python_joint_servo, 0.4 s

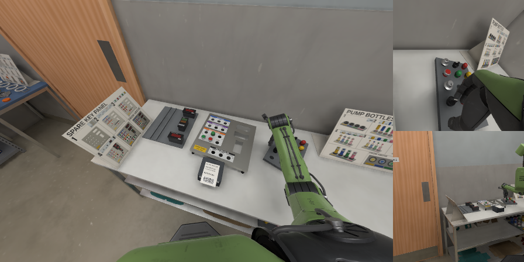R joints 22 34 83 -98 71, 501 -488 115, -3 6 -100, 13 -99 -6, 38, tips 15 20 125, 23 73 125, 6 73 125, -10 40 66. Torso joints 830. Base. Camera 127 -8 721, 64 -7 -76, -10 -99 0
arm.servo_j([0.378, 0.601, 1.445, -1.706, 1.242])
arm.gripper.move(0.038)
arm.move_thumb(0.015, 0.020, 0.125)
arm.move_index(0.023, 0.073, 0.125)
arm.move_middle(0.006, 0.073, 0.125)
arm.move_ring(-0.010, 0.040, 0.066)
torso.move(0.830)
base.move(0.000, 0.000, 0.000)

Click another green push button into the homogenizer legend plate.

arm.servo_j([0.409, 0.674, 1.289, -1.737, 1.451])
